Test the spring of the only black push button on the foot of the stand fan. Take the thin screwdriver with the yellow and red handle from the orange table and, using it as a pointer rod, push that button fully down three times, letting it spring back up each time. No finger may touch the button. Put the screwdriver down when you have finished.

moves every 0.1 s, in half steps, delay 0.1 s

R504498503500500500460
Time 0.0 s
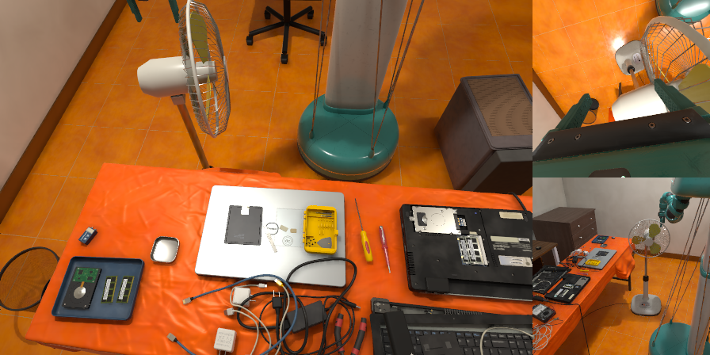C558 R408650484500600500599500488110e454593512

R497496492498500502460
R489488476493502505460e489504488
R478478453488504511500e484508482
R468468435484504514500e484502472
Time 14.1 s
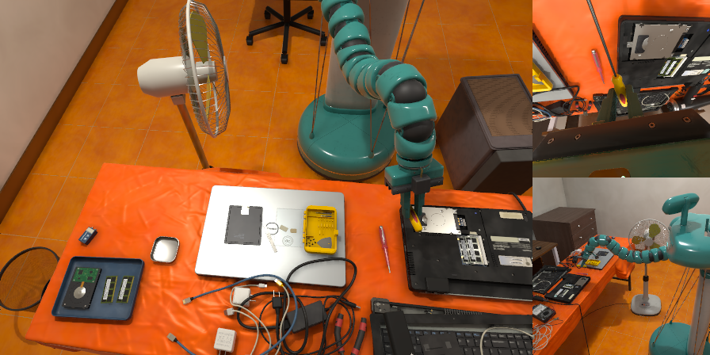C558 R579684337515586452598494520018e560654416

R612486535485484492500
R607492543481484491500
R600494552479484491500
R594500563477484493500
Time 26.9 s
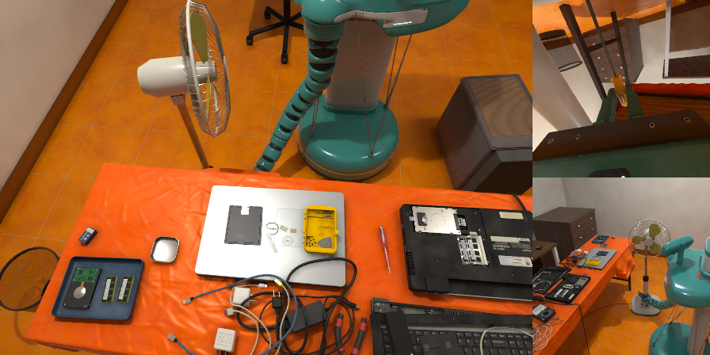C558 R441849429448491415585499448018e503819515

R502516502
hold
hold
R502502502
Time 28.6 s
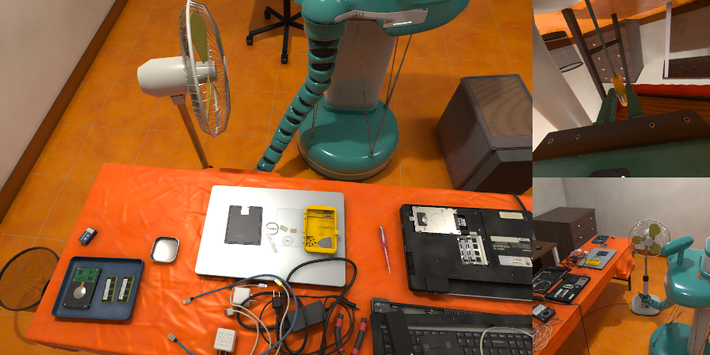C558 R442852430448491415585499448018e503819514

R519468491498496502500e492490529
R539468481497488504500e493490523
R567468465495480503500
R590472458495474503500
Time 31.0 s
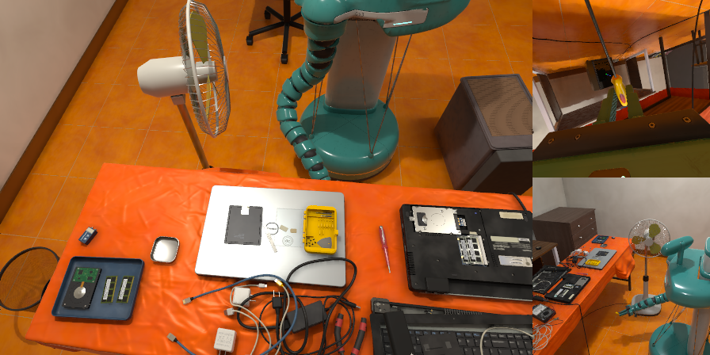C558 R562824401544531416589496546018e506797501

R594438493518486502500
R590434492520488505500
R586428491519488509500
R582426493521488511500
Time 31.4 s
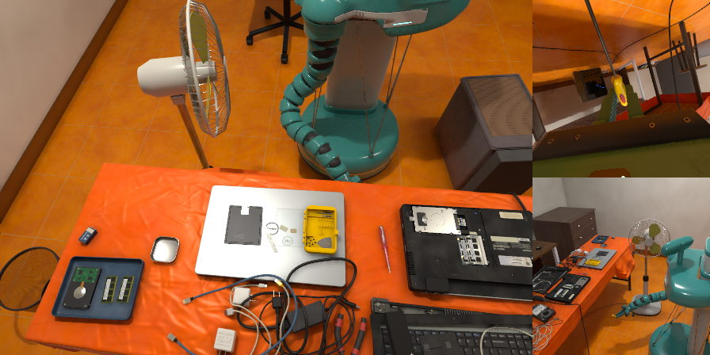C558 R581811399550543425585492552018e514790488

R576422490520490513500
R570420491518490515500
R561426496514490514500
R549438497510490514500
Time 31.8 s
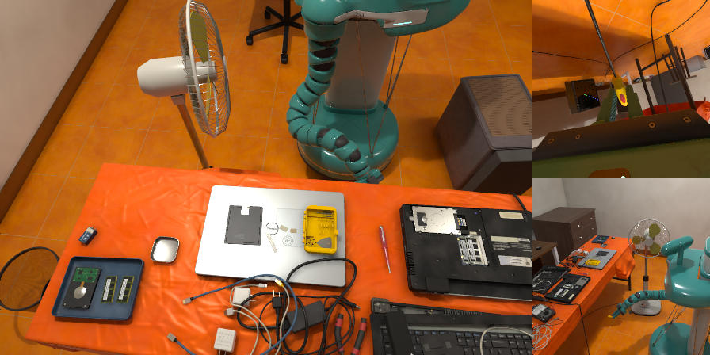C558 R596795398551556435581492558018e525780470

R529462498507494509500
hold
R502496500
hold
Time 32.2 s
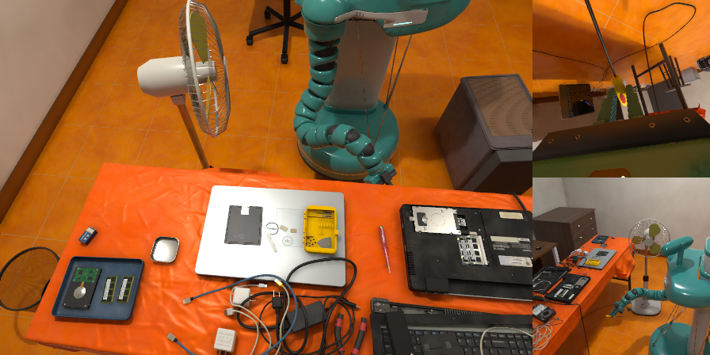C558 R601789398550562440580494560018e529776464

hold
R502496500
R502486500e496484499
R500472500e496468499
R500458500e498458500
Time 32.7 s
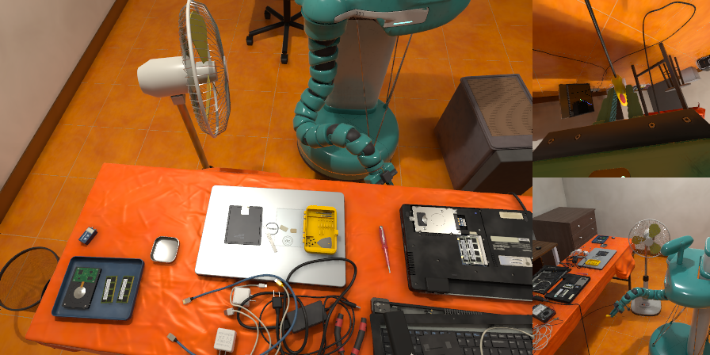C558 R601786398550562440580494560018e529773464

R502448502e500454498
R502448502e500454498
R500450500e500456498
R500454500e500458500
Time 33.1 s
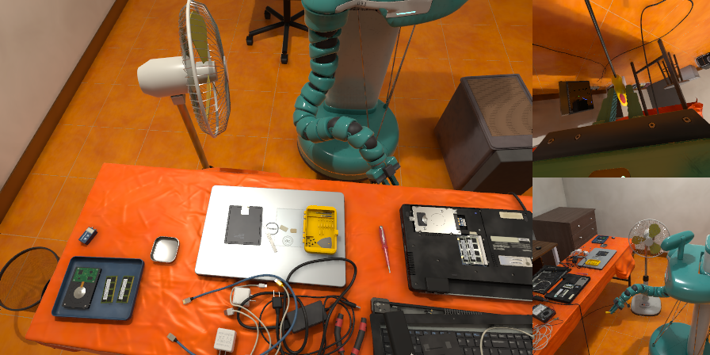C558 R601775398550562440580494560018e529763464

R502456500e500458500
R502458502e500458500
R502458502e500460500
R500462500e500462502
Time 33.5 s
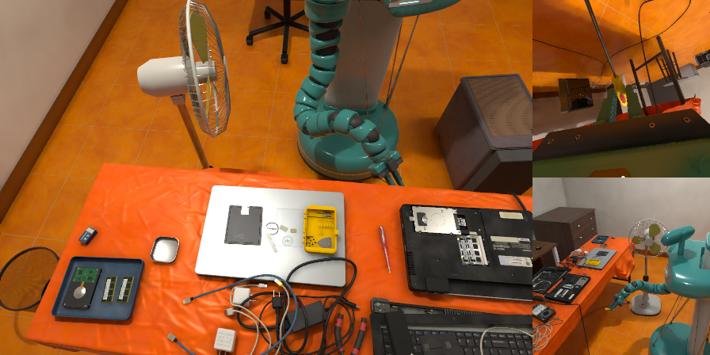C558 R601767398550562440580494560018e529754464

R500460500e500460502
R502456500e500456502
R502456502e498456502
R502462502e498460502
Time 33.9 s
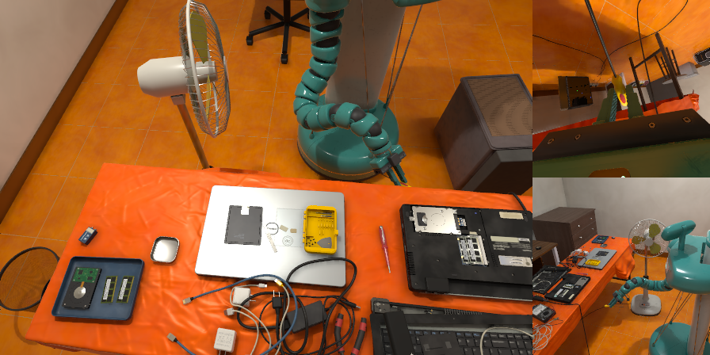C558 R601758398550562440580494560018e529745464

R502474500e497470504
R502488500e499484504
hold
hold
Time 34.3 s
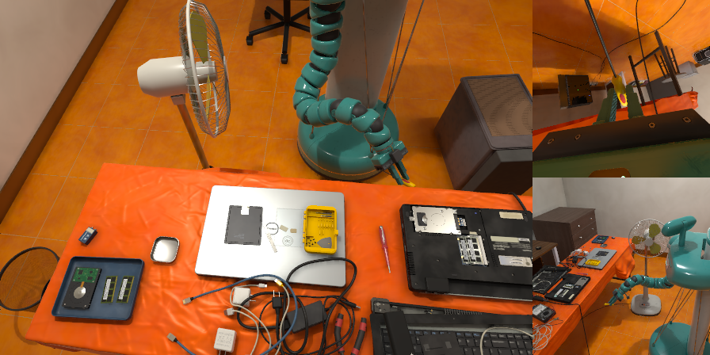C558 R601755398550562440580494560018e529741465

hold
hold
R512474500506500503500
R526446500509500505500
R538418499509500507500e551440438
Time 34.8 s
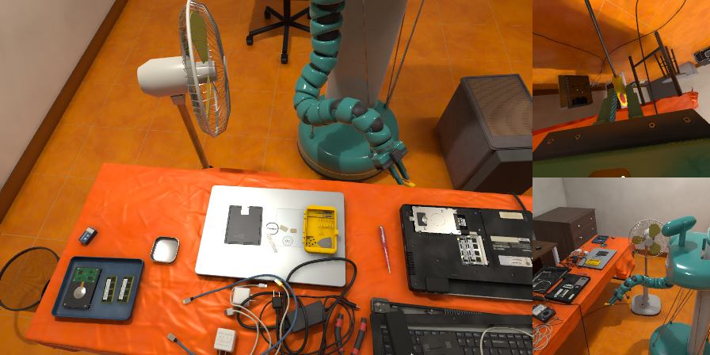C558 R603752397550563441580493560018e532738460

R544402502509498507500e544414431
R544392502e527388433
R542388502
R539388497498498498500
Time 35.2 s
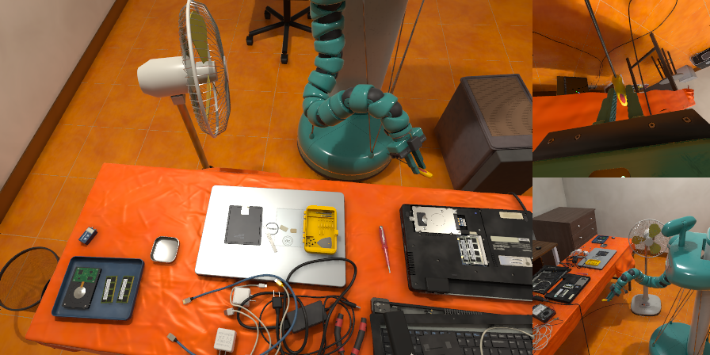C558 R611732397548568445579494560018e540719447

R540388491499498494500
R535390479499502492500
R529390466499506490500e503384476
R515398450501510490500
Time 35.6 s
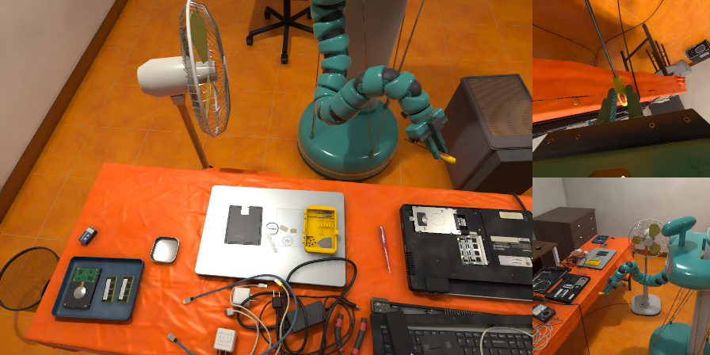C558 R618709394551566445579490561018e549704439

R501390430506516485500
R485404417508518485500
R467436413508520489500
R452448409505522491500
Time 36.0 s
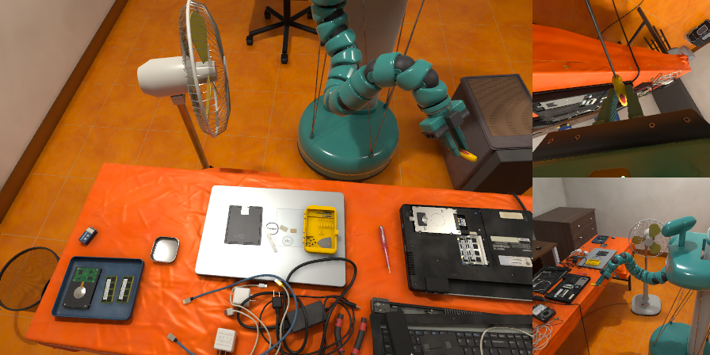C558 R618691380551565444583479552018e553688434

R440456409505524493500
R428468409505524495500
R421476413504522499500
R412486417506522501500
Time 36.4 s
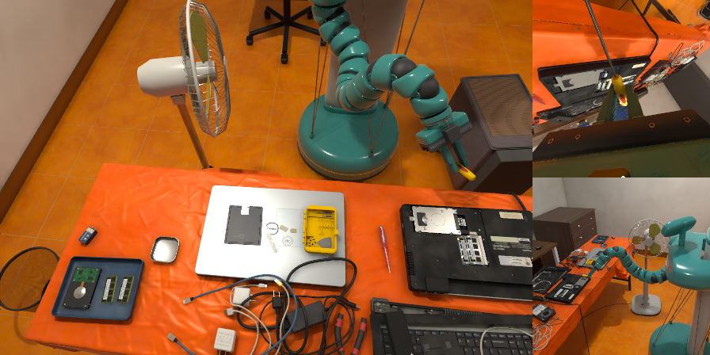C558 R605682361546566441588472538018e557680429

R408498423509520505500e515456480
R402512430513518508500
R402520436515516512500
R397530442514514516500
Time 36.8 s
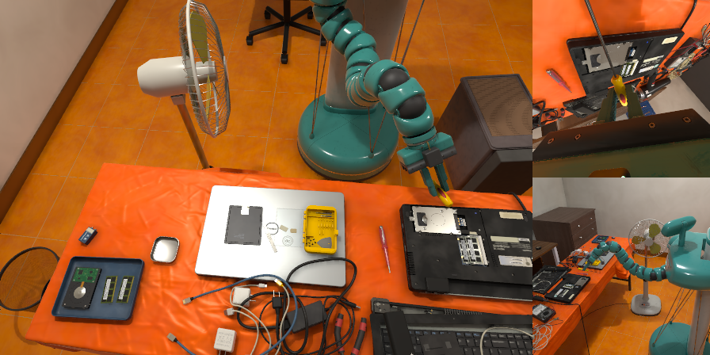C558 R586683345537573442593472524018e558670423

R396536448514512516500
R399542456516510518500
R404544463515508520500
R419540469513506522500
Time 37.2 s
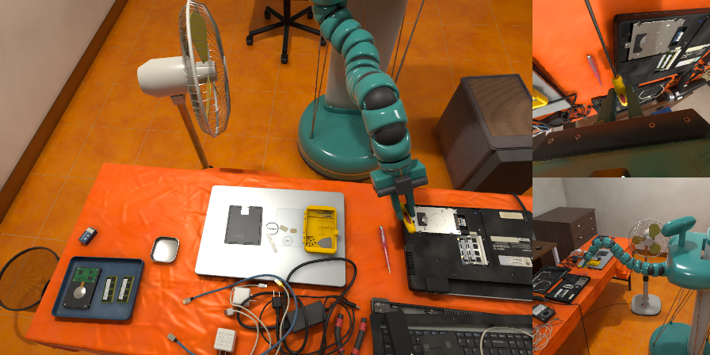C558 R566691334525583449597480515018e554661415

R435540475511506522500e474476470
R446536479509506519500e475482476
R452544481507506519500e475486476
R467550489506504517500e480512481
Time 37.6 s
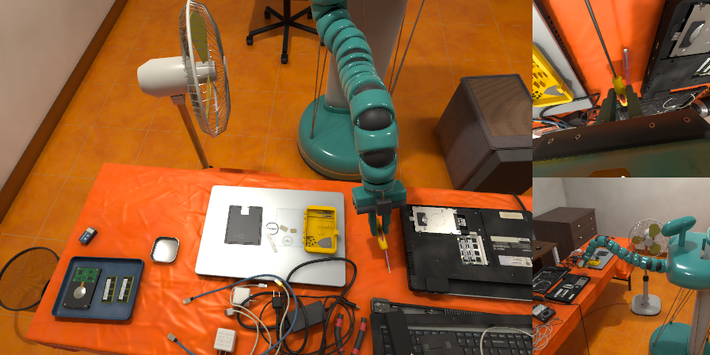C558 R554699328511589456599493510018e549655410

R481554491502504512500e486540486
R493550495e491546491
R498538498
R500522500
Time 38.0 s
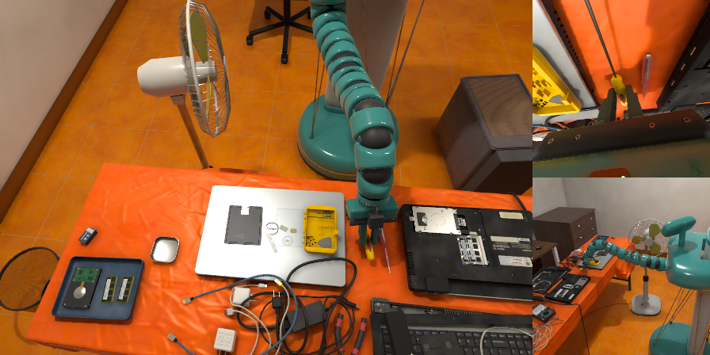C558 R551710327503591458600500508018e547663408

R500510502
R502506502
hold
hold
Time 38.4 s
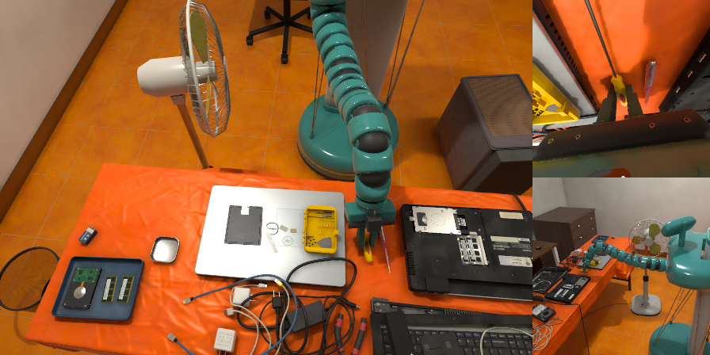C558 R550712327503590457600500508018e547667408

R502502500502500500520
hold
hold
hold
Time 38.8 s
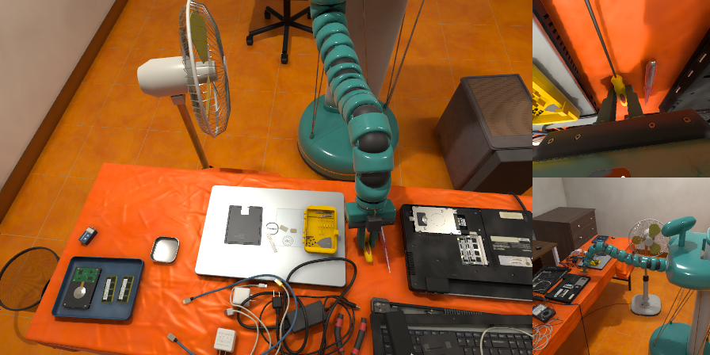C558 R551712326503590457600500508018e547666408

hold
hold
R499492504
R499476506
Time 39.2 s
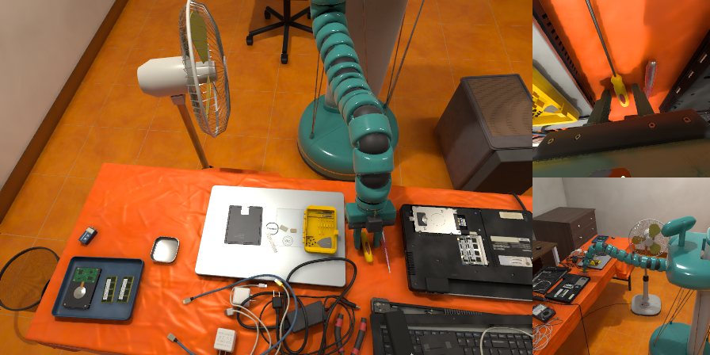C558 R551712326503591458600500508038e547665408

R501452510
R502426514
R501410520
R499402524
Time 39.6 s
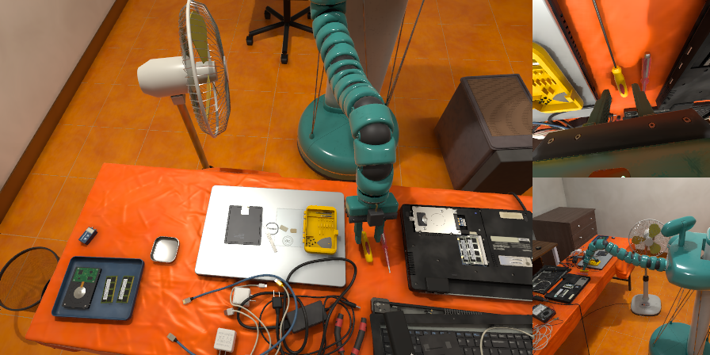C558 R550702329503591458600500508038e547657409

R499406524
R499422522
R500440518
R501468510
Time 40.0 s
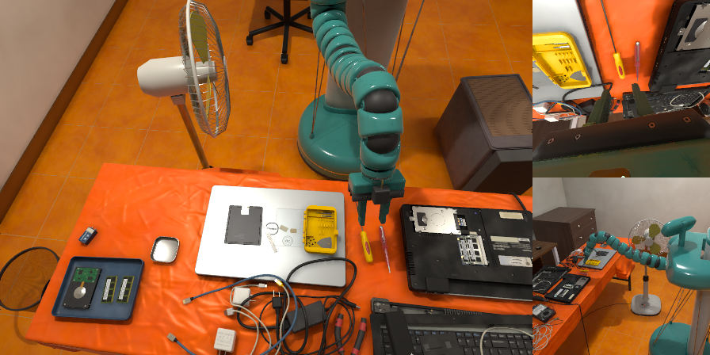C558 R550684333503590457600500508038e547644412

hold
hold
hold
hold
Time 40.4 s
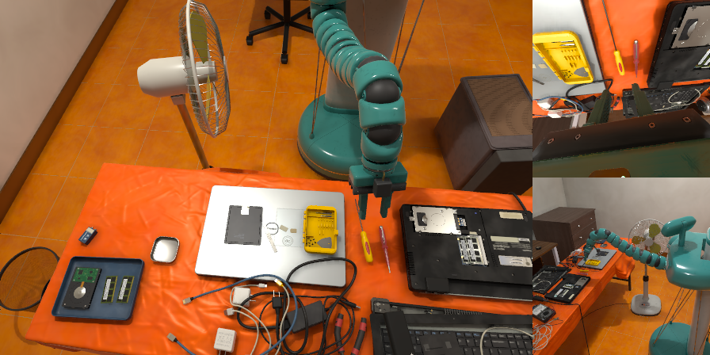C558 R550682334503591458600500508038e547642413

R503496505
R503494505
hold
hold
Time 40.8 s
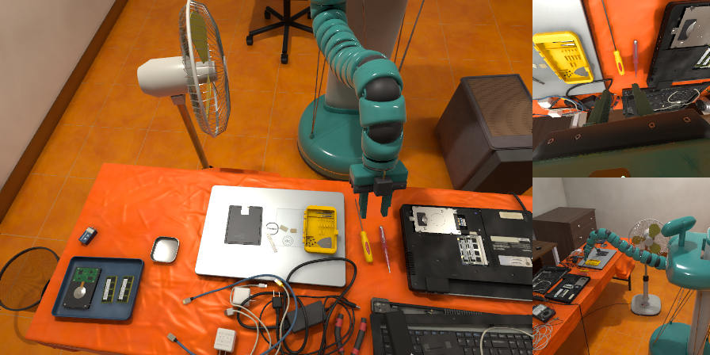C558 R550681334503591458600500508038e547642413

hold
hold
hold
hold
